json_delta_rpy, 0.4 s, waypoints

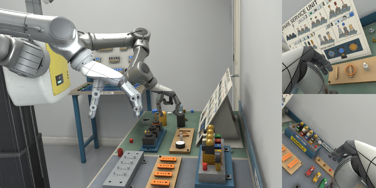R 422 -449 306, 0 0 -100, 100 0 0, 104, tips 9 -10 133, 25 112 135, 7 113 135, -11 113 131. L 565 106 118, 3 -1 -100, -96 -28 -3, 47, tips 13 -19 134, 25 -83 136, 7 -83 135, -11 -43 71. Base. Camera 570 -1200 535, -9 97 -24, 99 8 -8

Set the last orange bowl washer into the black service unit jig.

{"right": {"position": {"x": 0.2, "y": -0.1, "z": 0.2}}, "left": {"position": {"x": 53.2, "y": -31.7, "z": -49.0}, "rotation": {"roll": 0.5, "pitch": 1.9, "yaw": 28.2}, "thumb": {"thumb_x": -0.2, "thumb_y": 0.1, "thumb_z": 0.0}, "index": {"index_x": 0.0, "index_y": 0.1, "index_z": 0.0}, "middle": {"middle_x": 0.0, "middle_y": -0.3, "middle_z": 0.0}, "ring": {"ring_x": 0.0, "ring_y": 0.1, "ring_z": -0.4}}, "base": {"forward": -0.1, "left": -0.1, "turn_left": 0.0}}
